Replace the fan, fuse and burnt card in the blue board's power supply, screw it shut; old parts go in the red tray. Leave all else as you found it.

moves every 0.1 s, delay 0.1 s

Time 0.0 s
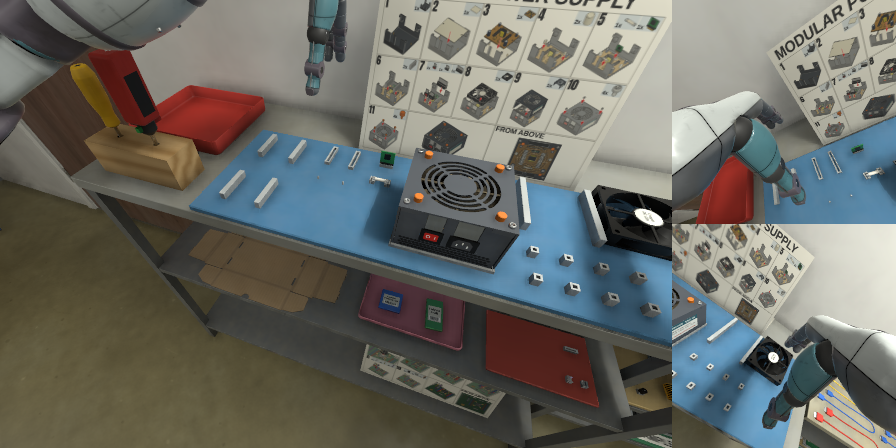C548 R617557302501600500526500597119t521486652i530630654m506630655e663555189 L495553380500600500474500403119t522514652i530370654m506370654e385545330 E514548

hold
R500498500 L500498500
R500495500e500494499 L500495500e504503501
R500490500e500489498 L500489499e506504501
R500485499e499484498 L500485499e507500500
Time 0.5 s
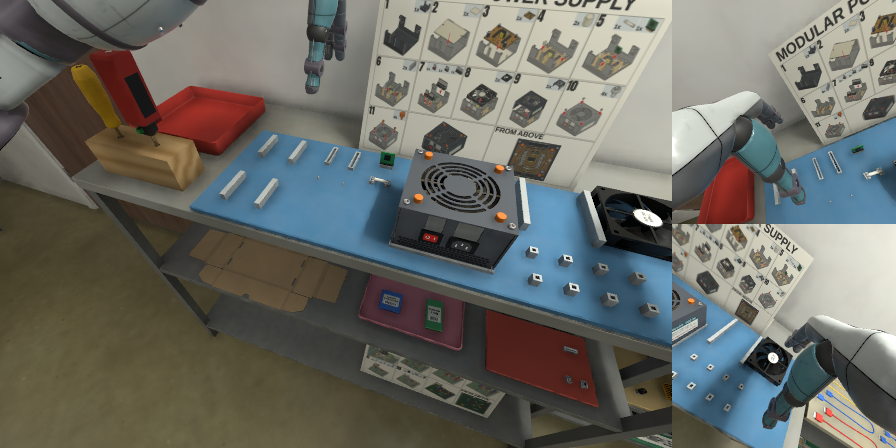C548 R617556302501600500526500597119t521486652i530630654m506630655e663555190 L495553380500600500474500403119t522514652i530370654m506370654e386546330 E514548

R500481499e499483499 L499481500e507494500
R500477500e499480500 L500477500e507489500
R500473500e499480503 L500473500e508486500
R500469500501500500500e499480505 L500469500501500500500e508483500
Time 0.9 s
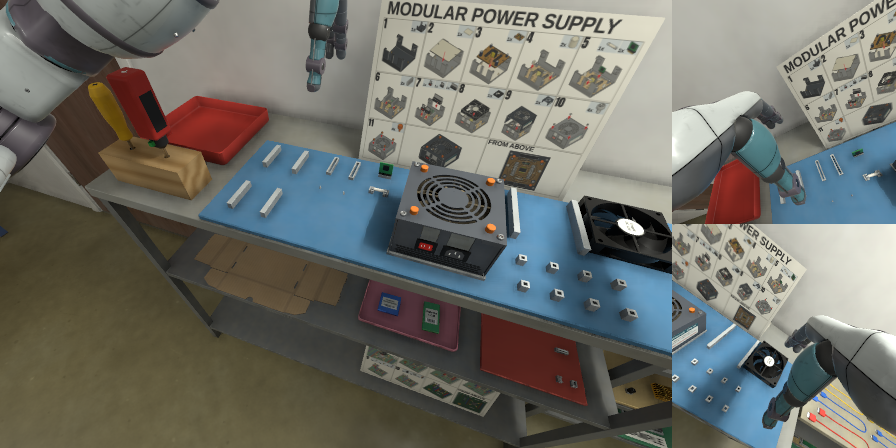C548 R618556305501600500526500597119t521486652i530630654m506630655e663556192 L496552382500600500474500403119t522514652i530370654m506370654e390552333 E514548

R499473500e499481504 L500473500e507484500
R499479500e499482502 L500479499e505485499
R500480500e499481501 L500480500e504485499
R501479500e499482501 L500479501e504484499
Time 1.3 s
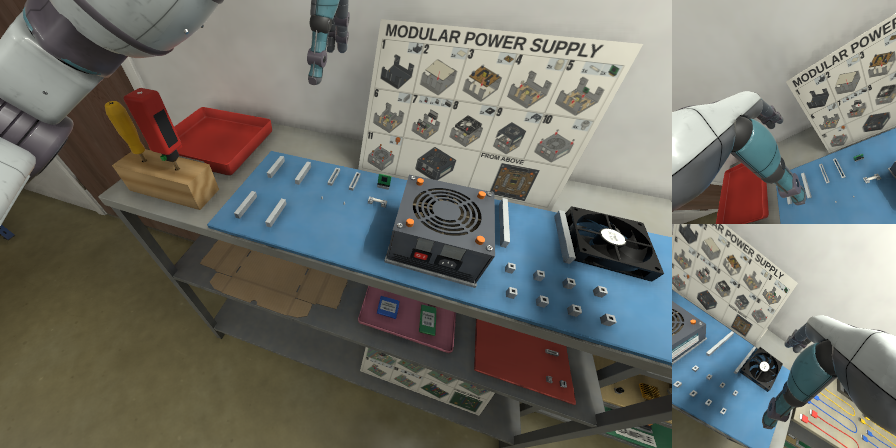C548 R618554307501600501526499597119t521486652i530630654m506630655e664557196 L496550384500600501474501403119t522514652i530370654m506370654e393554334 E514548

R500478500e499482502 L500478500e505484499
R500477500e499480502 L500476500e504482499
R500479500e499480501 L500479500e503483498
R500478500e499480501 L500479500e503483498
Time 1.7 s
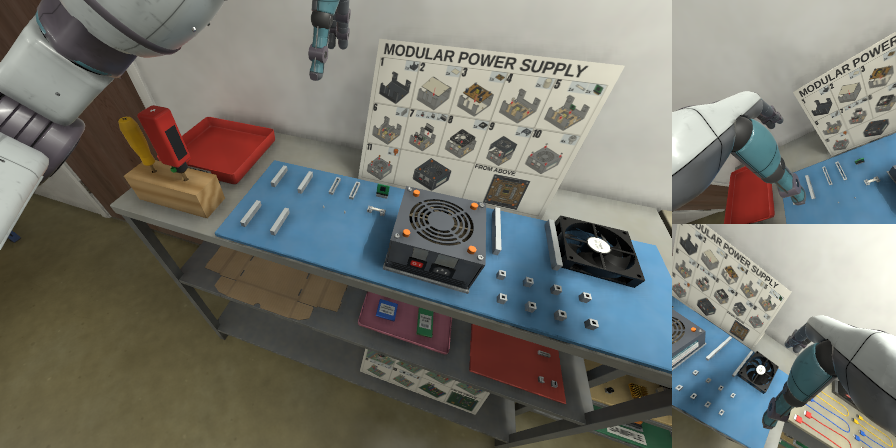C548 R619554309501600501526499597119t521486652i530630654m506630655e664558198 L497550386500600501474501403119t522514652i530370654m506370654e395556336 E514548

R499478500e499478500 L500478499e503482498
R500478500e499478499 L500478499e503482498
R500479500e499479499 L500479500e502482497
R500477500e499478499 L500477500e503480497
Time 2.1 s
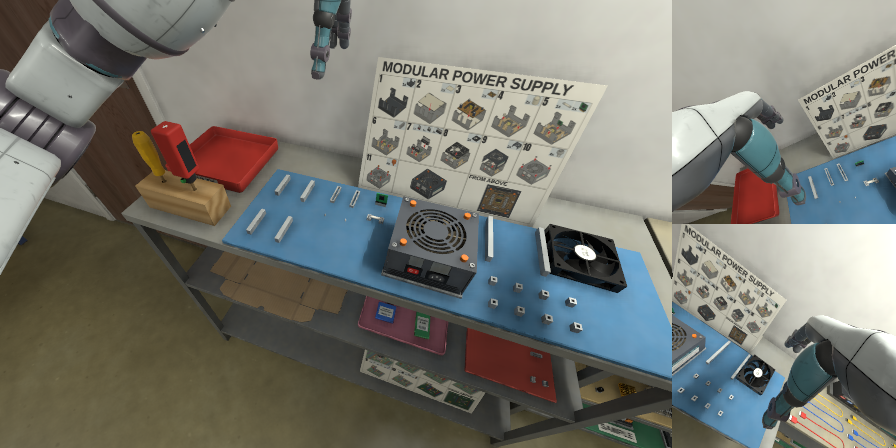C548 R619554311501600501526499597119t521486652i530630654m506630655e664559200 L497550388500600501474501403119t522514652i530370654m506370654e397559337 E514548

R500477500e499477499 L500476500e503479497
R500478500e499478498 L500477500e502480496
R500478500501500499500e498477497 L500478500501500500500e502480495
R500476500e498475497 L501476499e502478494
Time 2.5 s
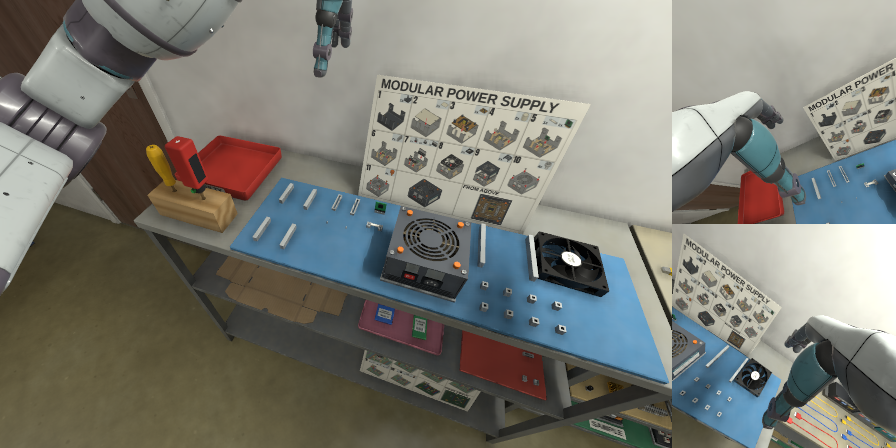C548 R620555314500600501526499597119t521486652i530630654m506630655e665561204 L498551391500600501474501403119t522514652i530370654m506370654e399561339 E514548

R500475499e498474496 L500475499e503477494
R499476499e498474496 L500476500e503478493
R499476500e497474497 L500477500e503478492
R500476500e497474497 L500476500e503477491
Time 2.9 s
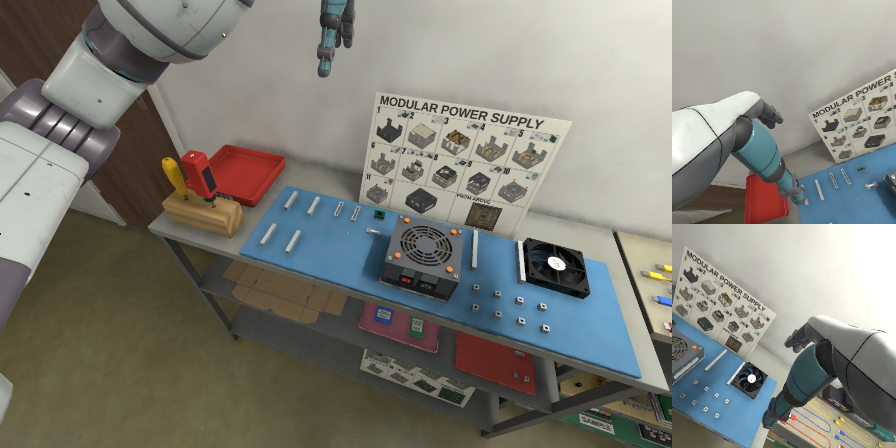C548 R622557320501600501526498597119t521486652i530630654m506630655e665561208 L500553397500600502474502403119t522514652i530370654m506370654e402563342 E514548

R500479500e497476496 L500479500e503479490
R500483500e496477495 L500484500e503482489
R500489501499500501500e496478493 L500490500499500500500e503485487
R501494501e497485494 L500496501e504493490
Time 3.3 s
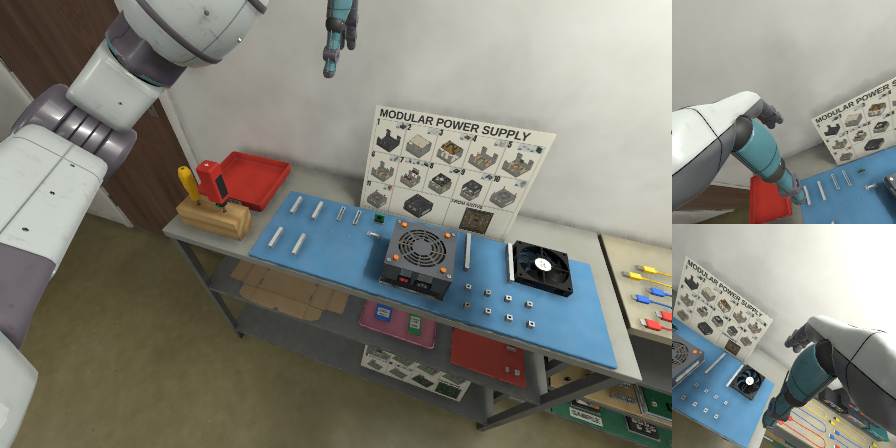C548 R624562328501600501526499597119t521486652i530630654m506630655e665563214 L502557405500600501474501403119t522514652i530370654m506370654e405566346 E514548

R500500502e498494498 L500503502499500500500e505502495
R500505502499500500500e500501501 L501507502e504507500
hold
hold
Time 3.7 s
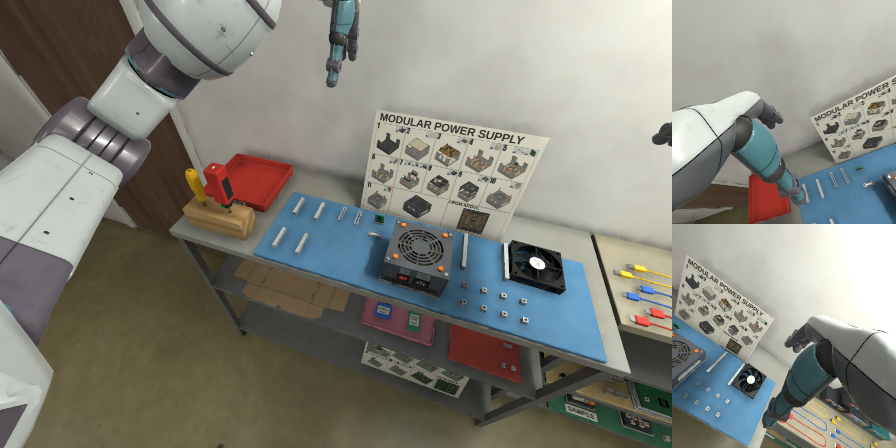C548 R624565330500600499526501597119t521486652i530630654m506630655e665564215 L503561407500600500474500403119t522514652i530370654m506370654e407570346 E514548

hold
hold
B501503500
R500499500 B504510500
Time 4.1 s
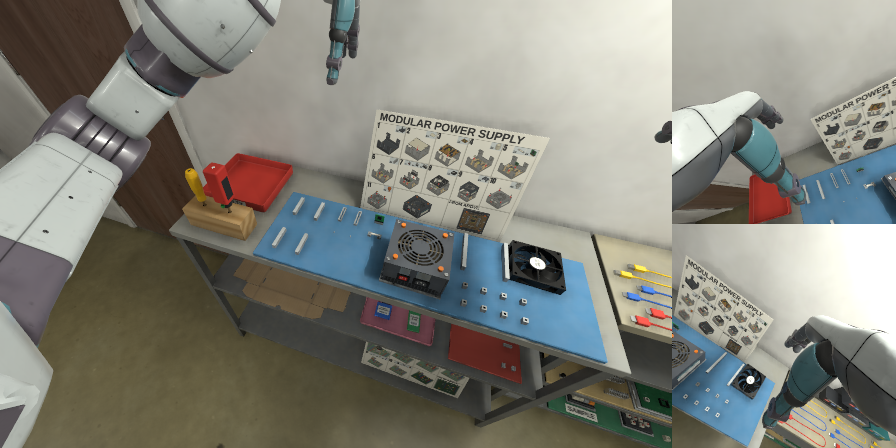C548 R624564330500600500526500597119t521486652i530630654m506630655e665564216 L503561407500600500474500403119t522514652i530370654m506370654e407570347 E514548

B508519500
B512526500
B513530500
B513530500
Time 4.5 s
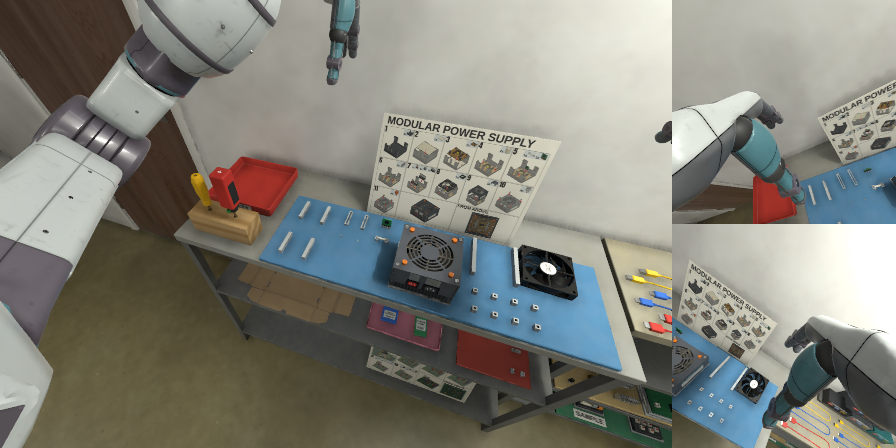C548 R624564330500600500526500597119t521486652i530630654m506630655e665564215 L503561407500600500474500403119t522514652i530370654m506370654e407569346 E514548

B512527500
B510521500
B505513499
hold
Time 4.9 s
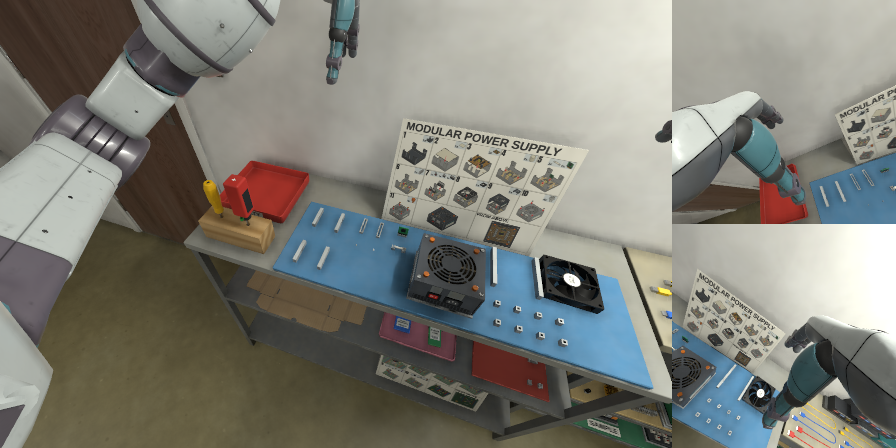C548 R624564330501600499526500597119t521486652i530630654m506630655e666564215 L503561407500600500474500403119t522514652i530370654m506370654e408569345 E514548

hold
hold
hold
hold
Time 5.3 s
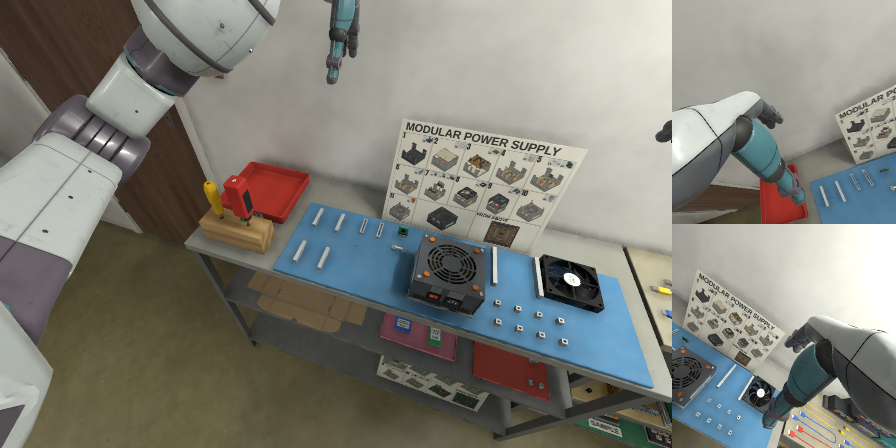C548 R624564330500600500526500597119t521486652i530630654m506630655e665564216 L503560407500600500474500403119t522514652i530370654m506370654e406569347 E514548

hold
hold
hold
hold
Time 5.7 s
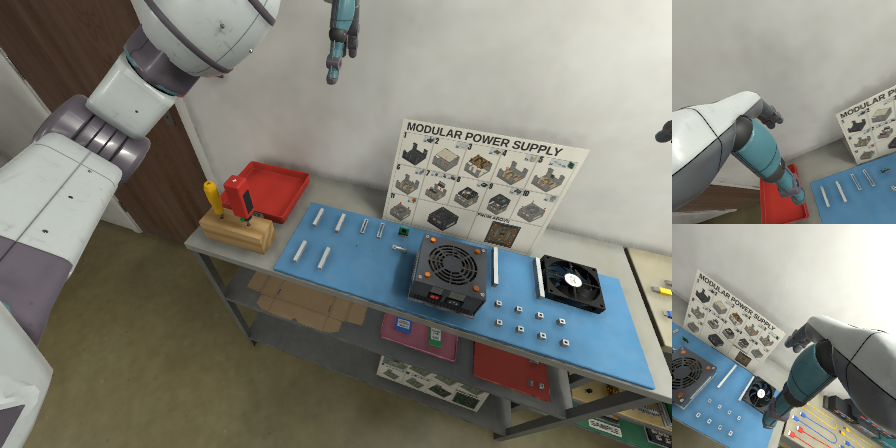C548 R624564330500600500526500597119t521486652i530630654m506630655e666564215 L503561407500600500474500403119t522514652i530370654m506370654e407569346 E514548

hold
hold
Ri499500500m500494500
Ri496500500m500465495
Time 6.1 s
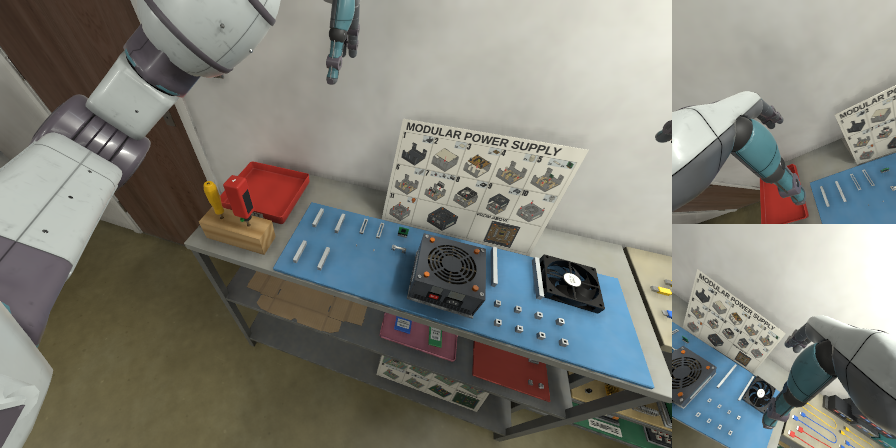C548 R624564330500600500526500597119t521486652i530630654m506629654e665564215 L503561407500600500474500403119t522514652i530370654m506370654e407569346 E514548

Ri494500499m501435470
Ri493500499m502438449
Rm503464448
Rm502489469 L500500500
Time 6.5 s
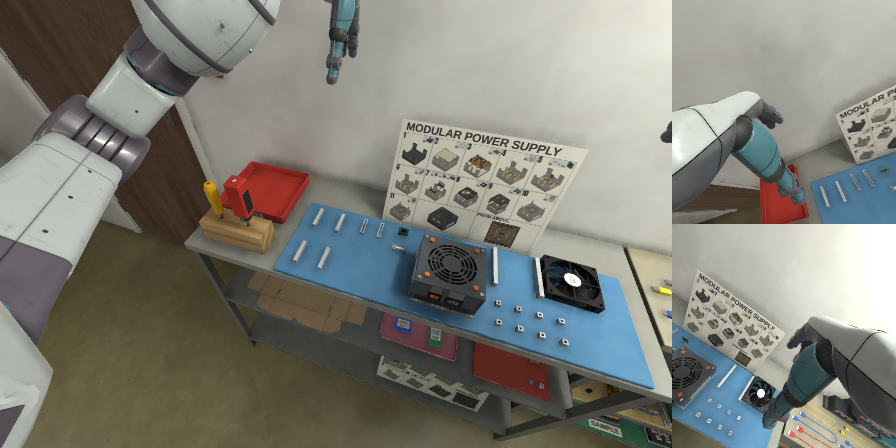C548 R624564330500600500526500597086t521486652i522629653m508557606e665564216 L503560407500600500474500403119t522514652i530370654m506370654e407569346 E514548

hold
Rm500499496
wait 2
R499500500
R497501501500500502500
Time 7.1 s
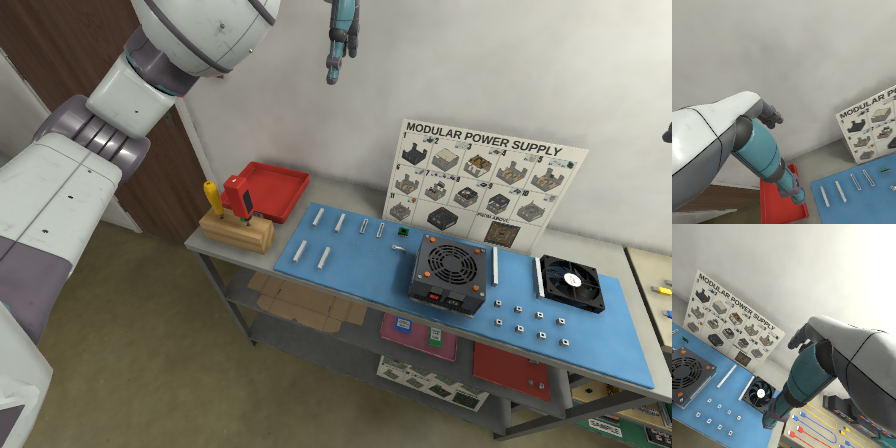C548 R624564330500600500526500597085t521486652i522630653m508554593e665564216 L503561407500600500474500403119t522514652i530370654m506370654e407569346 E514548

R494503501500501503500
R491505502500501505500
R487506502501501507500e500500497
R484507502501502509500e500500496
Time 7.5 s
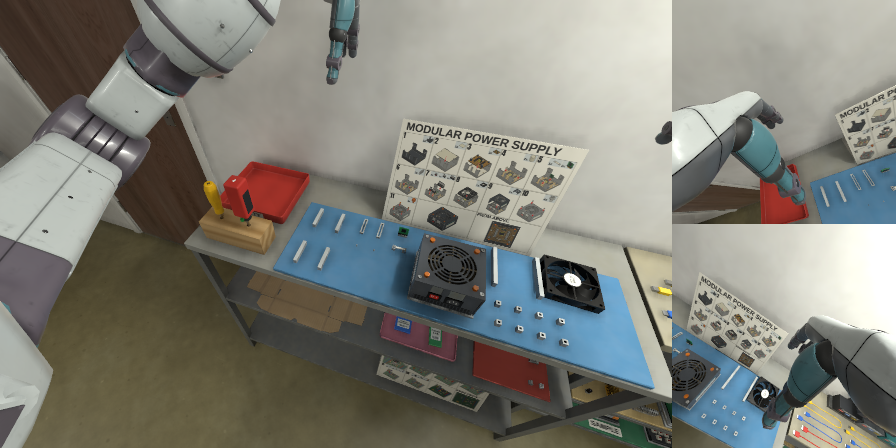C548 R621566331495600500527501596085t521486652i522630653m508554593e665565216 L503561407500600500474500403119t522514652i530370654m506370654e407569346 E514548

R481508502501503511500e500500496
R477511502500503513500e500502497
R474512502500503515500e500503497
R471511502499504517500e500503497
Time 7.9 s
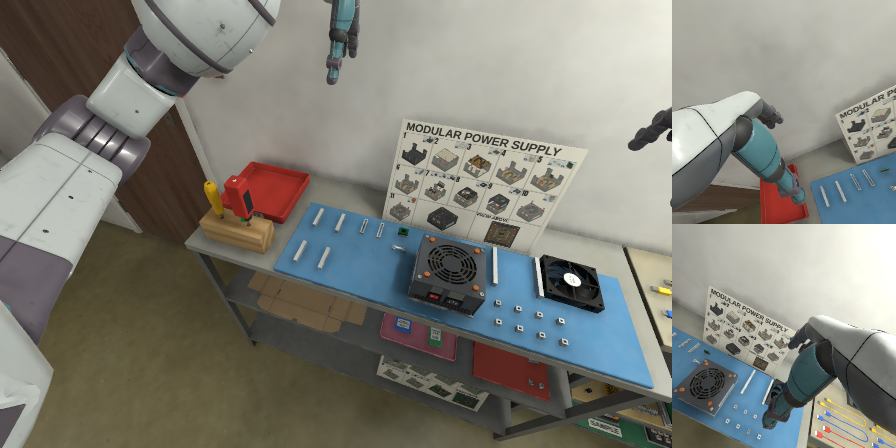C548 R612569332479598501530505595085t521486652i521630653m508554593e665565215 L503561407500600500474500403119t522514652i530370654m506370654e407570346 E514548

R469510502499506519500e500503496
R466509501498507521500e500503495
R464510499496507523500e500504495
R462509498495508525500e500504494
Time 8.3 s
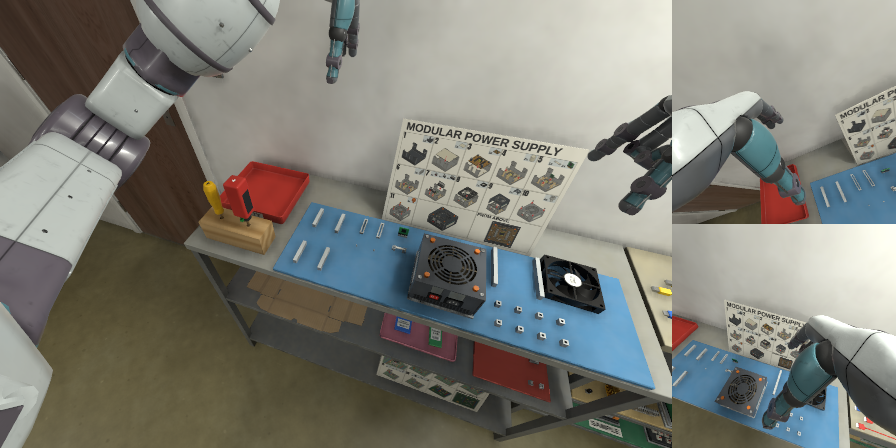C548 R598573333454589502535516592085t521486652i521629653m508554593e665567213 L503560407500600500474500403119t522514652i530370654m506370654e407569346 E514548

R462507497494509527500e499504493
R462506496492510529500e499505493
R462504496490511530500e500504492
R462503495487512532500e499504494
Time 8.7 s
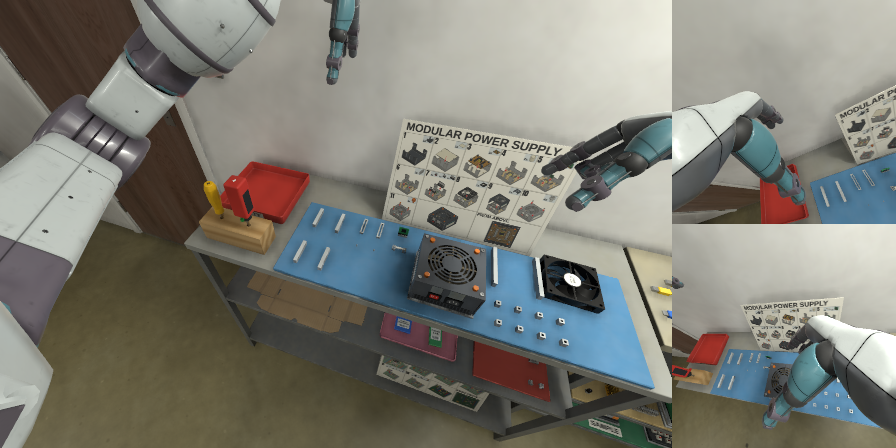C548 R581575332425566503537538585085t521486652i521629653m508554593e665569211 L503560407500600500474500403119t522514652i530370654m506370654e407570346 E514548

R463500495485513533500e499504493
R466499496482514534500e499505494
R469499496480515535500e499505492
R472498497478516536500e499504492
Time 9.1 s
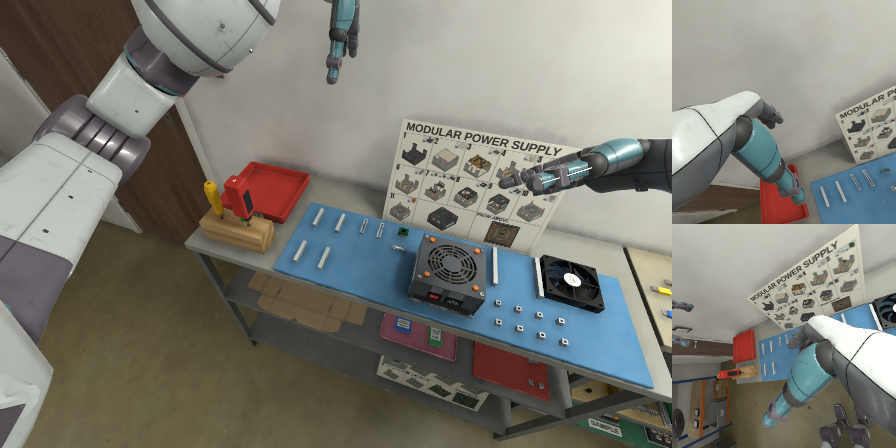C548 R565574331404526509526570566085t521486652i521629653m508554593e665571209 L503561407500600500474500403119t522514652i530370654m506370654e407570346 E514548

R476496497475516536500e499505492
R480497499473516537500e499505493
R483497501471516537500e499504493
R487500503469517537500
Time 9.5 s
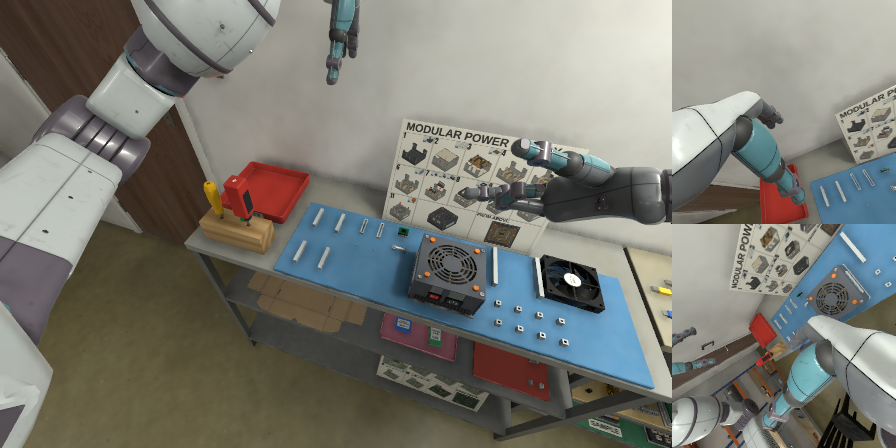C548 R556571331405487527499592539085t521486652i521629653m508554593e664572207 L503561407500600500474500403119t522514652i530370654m506370654e407569346 E514548

R491501504468517538500
R495504505467516539500
R500502509466517540500
R504499513466517542500
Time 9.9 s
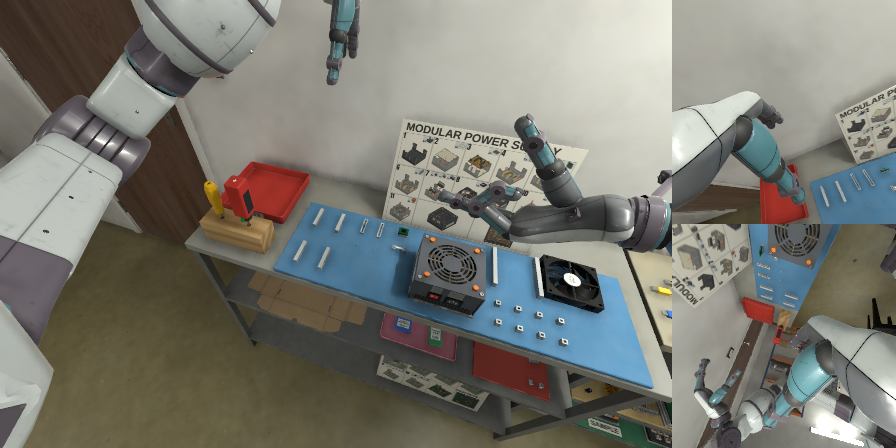C548 R553570334431461560452588503085t521486652i521629653m508554593e664575204 L503561408500600500474500403119t522514652i530370654m506370654e407570346 E514548

R510493519468518544500
R516488524472519544500
R521485528476519542500
R524488527478519540500
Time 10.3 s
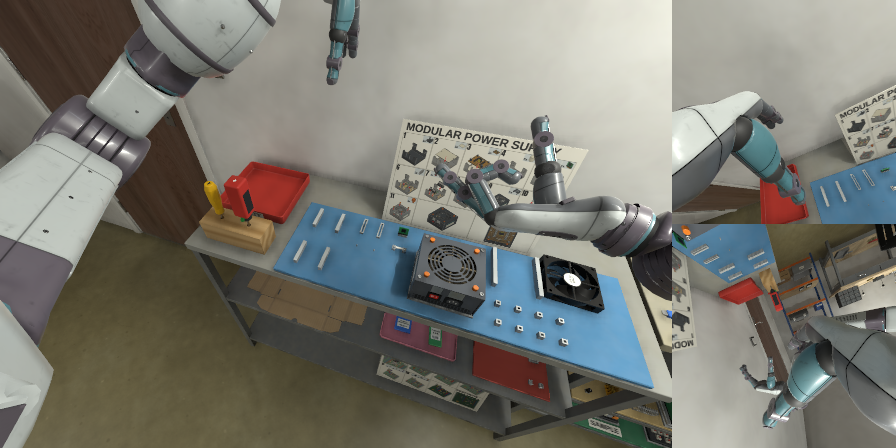C548 R560567345481467593406534493085t521486652i521629653m508554593e663579206 L503561408500600500474500403119t522514652i530370654m506370654e407569346 E514548

R526494526478518539500
R526500522478518538500
R525509518478518536500
R522515514478518535500
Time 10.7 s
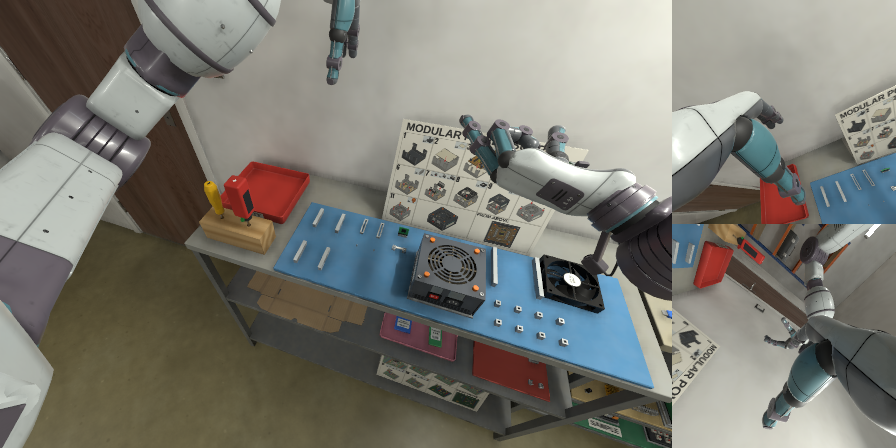C548 R573567355517498599403480517085t521486652i521629653m508554593e662582211 L503561408500600500474500403119t522514652i530370654m506370654e407569346 E514548

R519520510478517533500
R516524506478516532500
R513527502478516530500
R509530498478516528500e496510514
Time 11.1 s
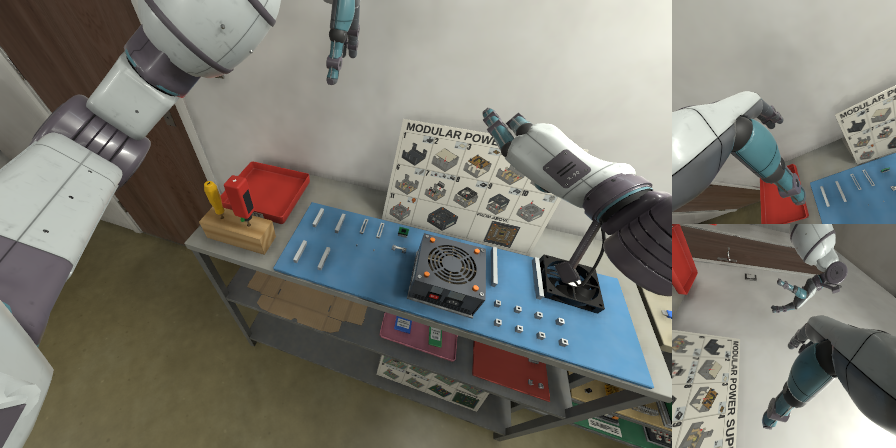C548 R580576358530535589425451544085t521486652i521629653m508554593e660585214 L503561408500600500474500403119t522514652i530370654m506370654e407569346 E514548

R505530494479516525500e496508514
R503530491479515523500e496507513
R501528488480515521500e496506512
R499529485480514519500
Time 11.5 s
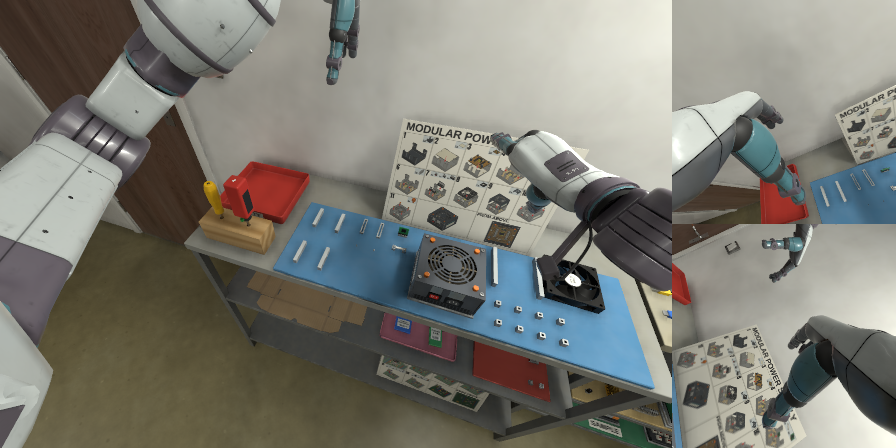C548 R583590354527570567458446573085t521486652i521629653m508554593e659589219 L503560407500600500474500403119t522514652i530370654m506370654e407569346 E514548

R497526483481513516500
R495523481481512514500
R494522480482511512500e497504512
R495519481483511511500e498502510
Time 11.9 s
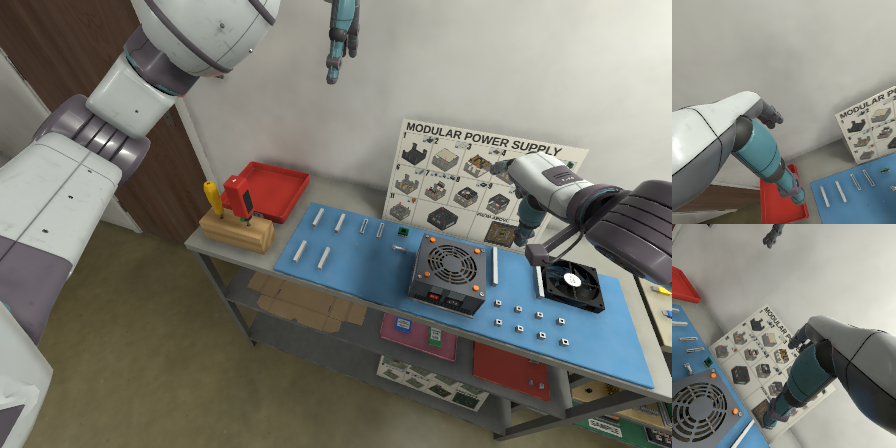C548 R581602347517590541486461591085t521486652i521629653m508554593e657592223 L503560407500600500474500403119t522514652i530370654m506370654e407569346 E514548

R495516481485510509500e497502510
R495513482486509508500e497503509
R495513482487508506500e498503508
R496510485489507505500e498503507
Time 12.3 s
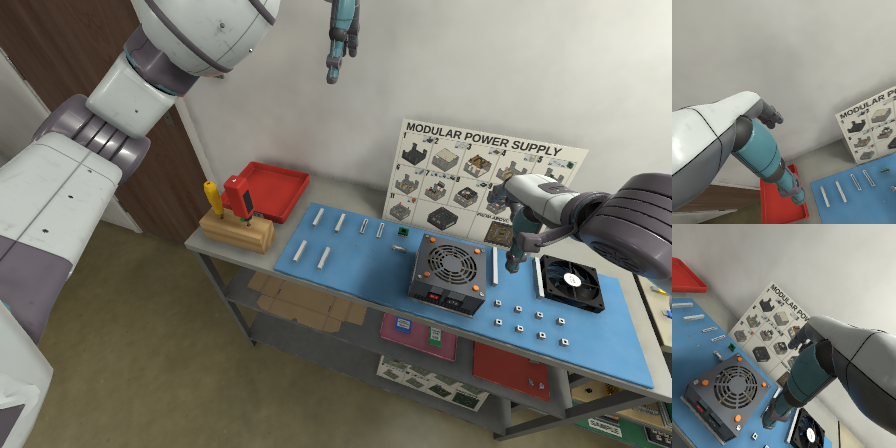C548 R578611337506598517506483598085t521486652i521629653m508554593e656593227 L503561407500600500474500403119t522514652i530370654m506370654e407570346 E514548

R497508487490505504500
R497507488492504503500
R498504490493504502500
R498503492495503501500
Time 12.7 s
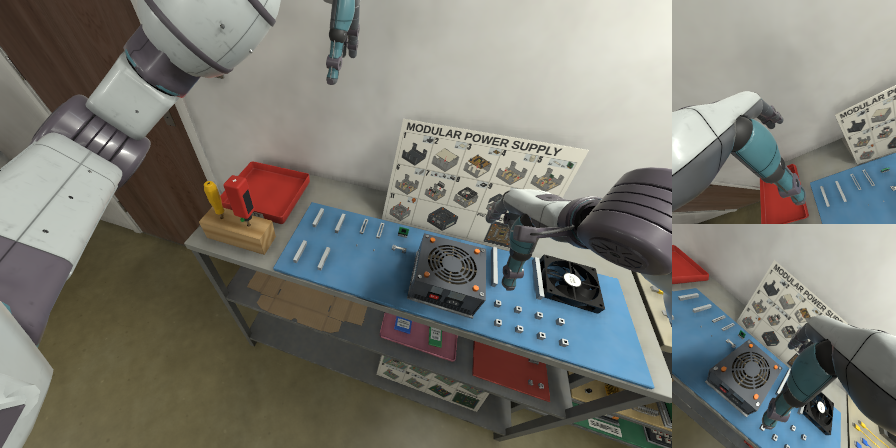C548 R577614330501600504514495599085t521486652i521629653m508554593e655594228 L503561407500600500474500403119t522514652i530370654m506370654e407569346 E514548

R499502495497502501500
R499502498498501501500
hold
R500500500
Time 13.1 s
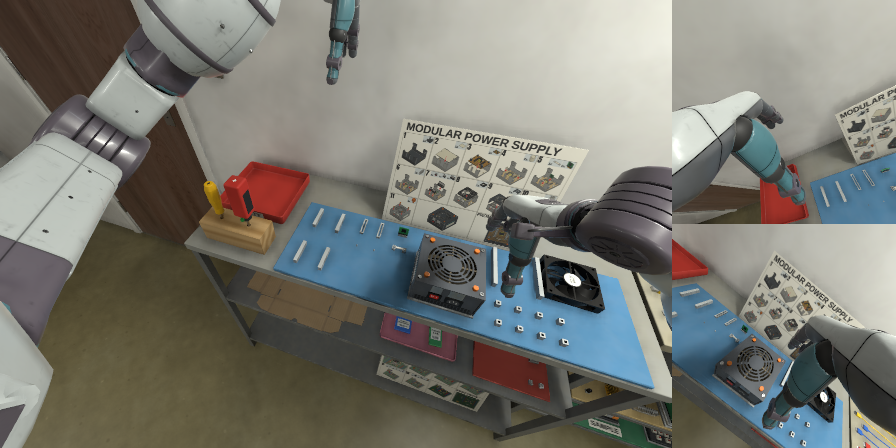C548 R576615328500600500517500599085t521486652i521629653m508554593e655594229 L503561407500600500474500403119t522514652i530370654m506370654e407569346 E514548

hold
hold
hold
R500508500t500503501i500490502 L492504497500502500500t500497501i500503501m500503500
R500517500t500507501i500486502 L484509494500505500500t500494501i500507501m500507500
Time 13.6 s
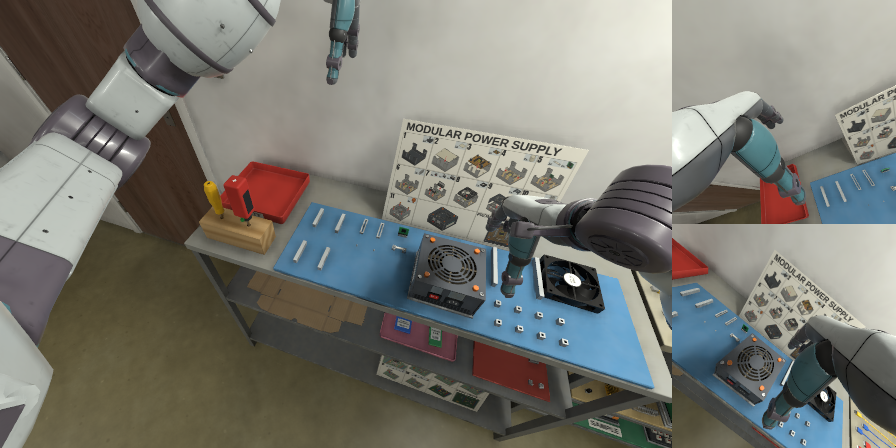C548 R576616329500600500516500599083t521487652i521627653m508554593e655594229 L502561407500600500473500404119t522513652i530371654m506370654e406570346 E514548

R500524500t500509501i500485501 L475513491500507500500t500491501i500510501m500510500
R499524500t500510500i500488500 L470514490500509500500t500490500i500510500m500511500
R499525499t500510500i500490500 L467516489500510500500t499490500i500509500m500511500
R499524499t500511500i500490496 L466519488499510500500t499489500i500509500m500511500
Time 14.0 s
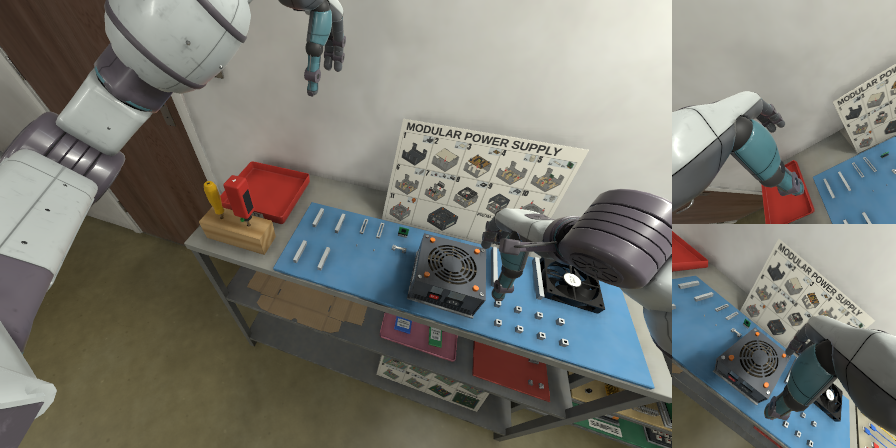C548 R576624329500600500516500599064t522498653i522610654m508554593e655597226 L492566404500600501464500407099t522502653i530383655m506382654e397573341 E514548

R500520500500500499500t500511500i501490490 L466519488499510500500t500489500i500510500m500510500
R500515500t500510499i502490485 L466518488499510500500t500489500i500510500m500510500
R500508500t500510493i502491485 L465518488500511500500t500489500i500510500m500511500
Rt501511486i502491491 L465518488500511499500t500499500i500501500m500501500
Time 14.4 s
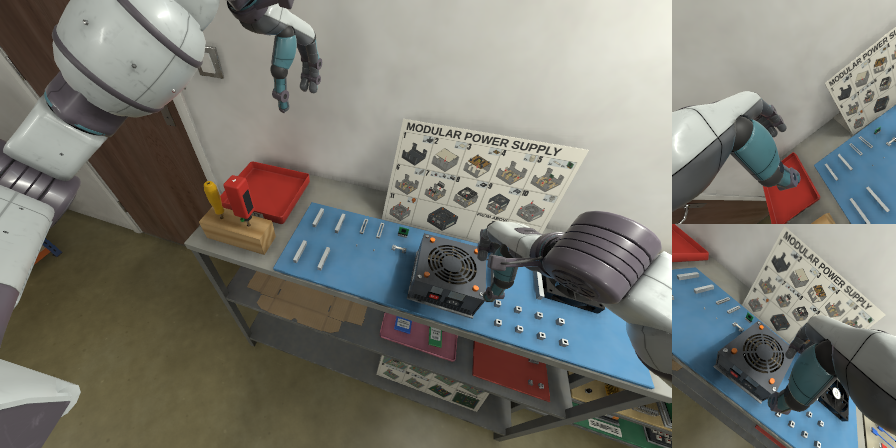C548 R576632328500600500516500599040t522513651i524594639m508554593e653600223 L477575398499600501449500414069t521487653i530397655m506397654e377579328 E514548

R500500500t502510482i501491497 L465519488499510499500t501489499i500506499m500503499
Rt501509487i501490500 L466519487499510500500t500499500i500502500m500502500
Rt501508494i501495500 L466519488499510500500t500497500i500505500m500505500e464496467
Rt501509498i501494499 L466519488499511500500t500496500i500504500m500501500
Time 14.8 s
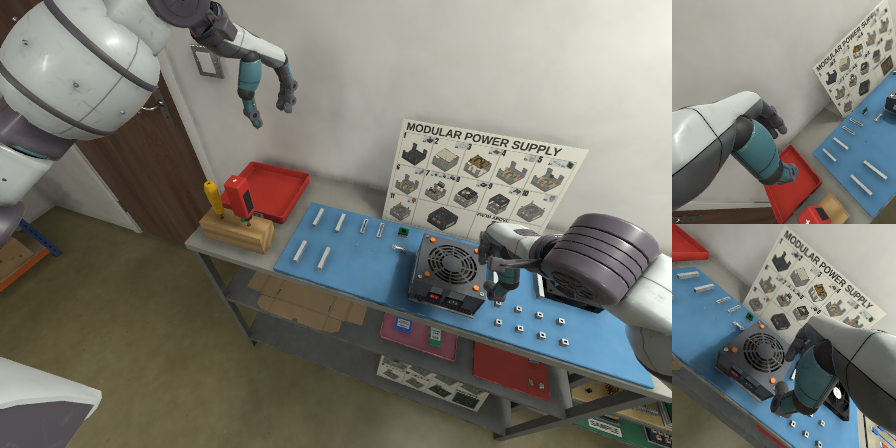C548 R576632328500600500516500599022t524526634i526583636m508554593e654600223 L463582393500600501436500423061t521483653i530401655m506401654e362579315 E514548

Rt500508499 L465518488499511500500t501485498i500510499m500503499
Rt500504500i500497500 L465518487500510500500t500501500i500501500m500500501
Rt500502500 L465518487500510500500t500505500i500497500m500501500
Rt500502500 L466519488499510500500
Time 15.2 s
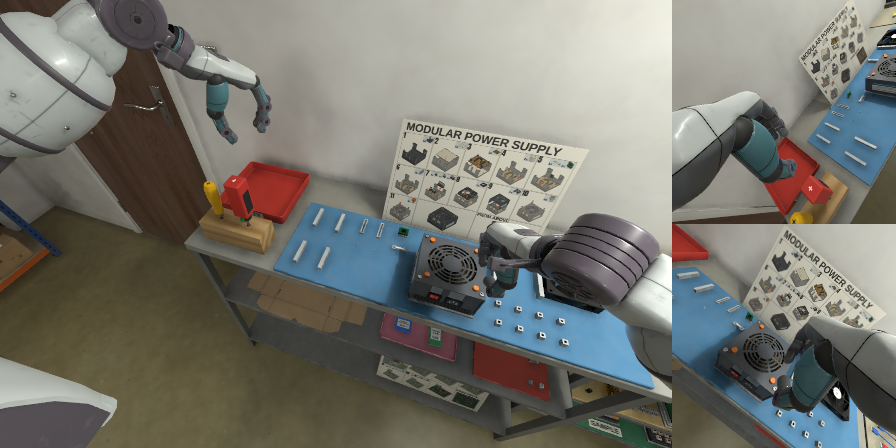C548 R576632328500600500516500599013t524533634i526579635m508554593e654600223 L450589388500600501427500432052t522476653i530406654m506402654e352576305 E514548

Rt500503500 L468518489499510500500m500501500
Rt500500499i500499499 L471516490499509499500
Rt500502499i500497499m500500498 L474514491500508500500
Rt500502500i500501500m500500501 L477512492500507500500
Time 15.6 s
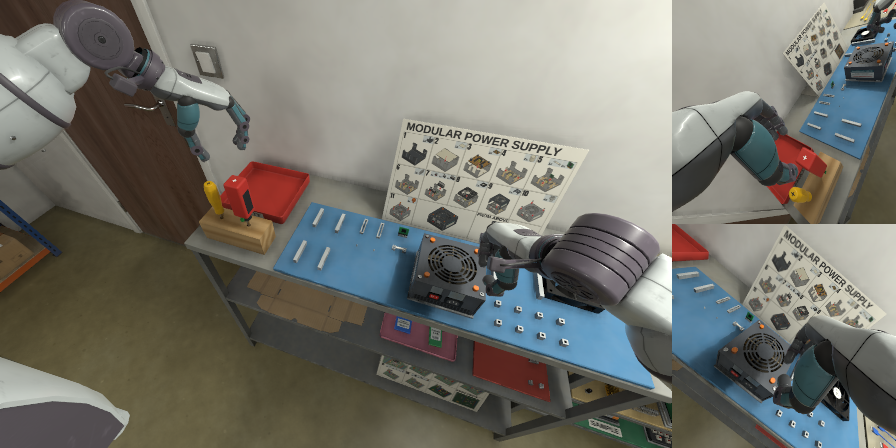C548 R576632328500600500516500599011t524535633i526579635m508554593e654600223 L437596384500600500418500443058t522482653i530403654m506403654e342570292 E514548

Rt500501500i500499500m500501500 L482510493499506500500
Rt500501500i500501500m500500501 L486508495499504500500
L492504498
Ri500501500
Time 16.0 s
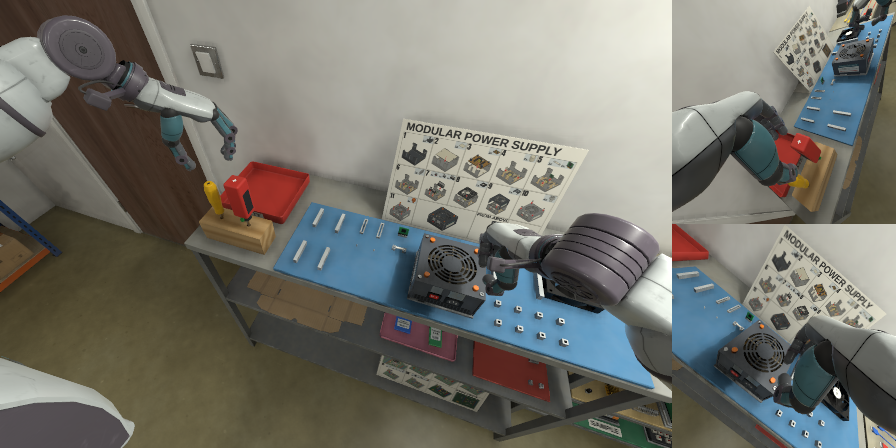C548 R576632328501600500516500599009t524537633i526579635m508554593e654600223 L430599381500600500414500449058t522482653i530403654m506403654e337563284 E514548

hold
hold
R502511500
R504523500e501501490
R505530500e500503488
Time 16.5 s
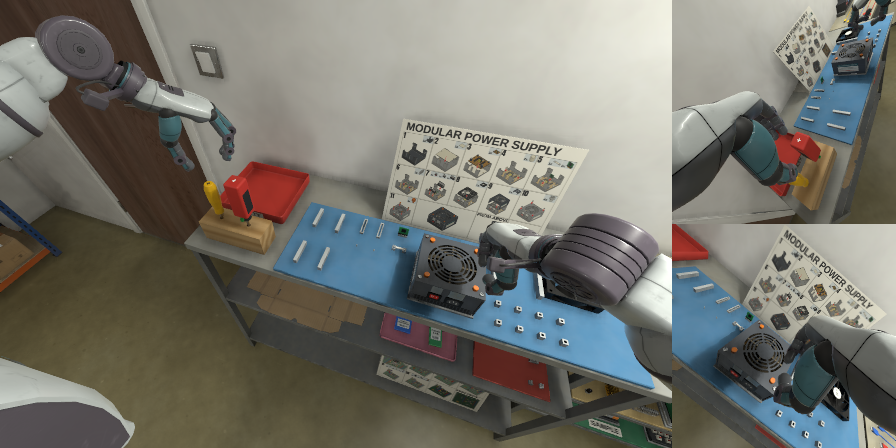C548 R576633328501600500516500599009t524537633i526579635m508554593e653600223 L430599382500600500414500449058t522482653i530403654m506403654e337564284 E514548

R504528500e499504489
R502525500e498506492
R501519500
R500510500
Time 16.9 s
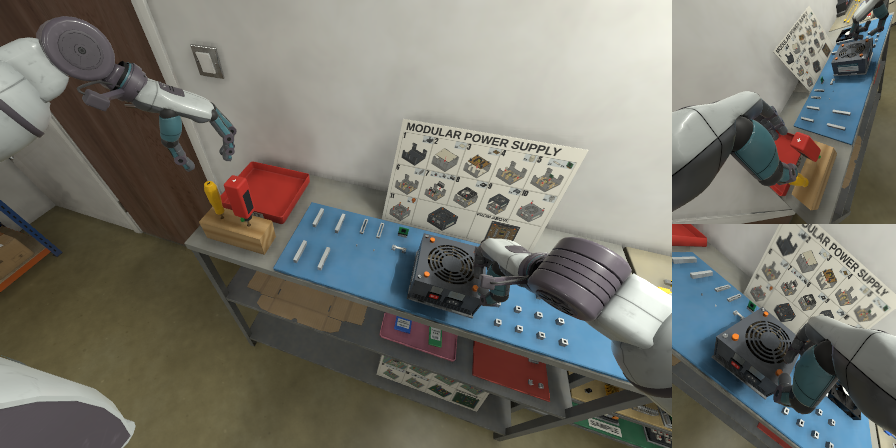C548 R578645329501600499516500599009t524537633i526579635m508554593e653602219 L430600382500600500414500449058t522482653i530403654m506403654e337564285 E514548

hold
hold
R500501500t500501500i500499500
Rt500505500i500496500
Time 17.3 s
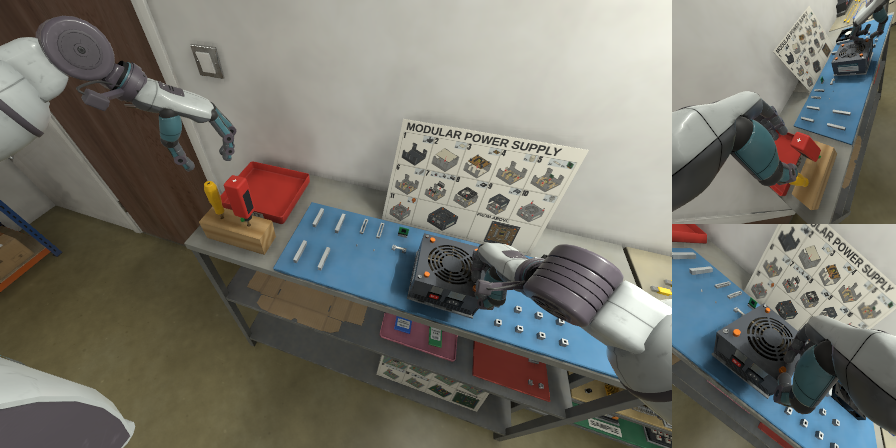C548 R578648329501600500516500599009t524537633i526579635m508554593e653603218 L430600382500600500414500449058t522482653i530403654m506403654e337564284 E514548

hold
Ri501495500
Rt500498500i500495500
Rt500496500i501495500
